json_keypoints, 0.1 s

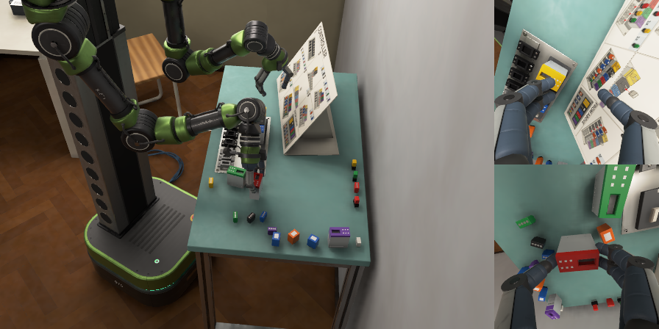R 554 -28 90, 14 5 -99, -34 94 0, 49, tips 0 -32 145, 12 35 146, -12 34 146. L 403 325 152, 0 0 -100, 59 81 0, 63, tips 0 41 145, 12 -40 146, -12 -40 146. Base. Camera 1104 -943 1303, -37 58 -73, 84 54 1
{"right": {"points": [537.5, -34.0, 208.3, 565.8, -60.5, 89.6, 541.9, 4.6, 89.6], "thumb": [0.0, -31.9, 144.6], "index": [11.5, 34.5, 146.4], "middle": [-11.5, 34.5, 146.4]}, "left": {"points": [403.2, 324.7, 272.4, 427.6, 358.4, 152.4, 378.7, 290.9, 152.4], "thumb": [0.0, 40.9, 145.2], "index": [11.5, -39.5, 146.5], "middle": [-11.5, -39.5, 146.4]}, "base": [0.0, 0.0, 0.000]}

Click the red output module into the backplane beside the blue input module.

{"right": {"points": [514.5, 1.0, 246.7, 545.2, -7.6, 127.8, 509.0, 33.4, 128.1], "thumb": [0.0, 1.4, 131.9], "index": [11.5, 5.5, 138.5], "middle": [-11.5, 5.5, 138.5]}, "left": {"points": [402.4, 324.3, 272.6, 426.8, 358.0, 152.6, 377.9, 290.5, 152.7], "thumb": [0.0, 40.8, 145.2], "index": [11.5, -40.3, 146.5], "middle": [-11.5, -40.3, 146.4]}, "base": [0.1, 0.1, 0.000]}
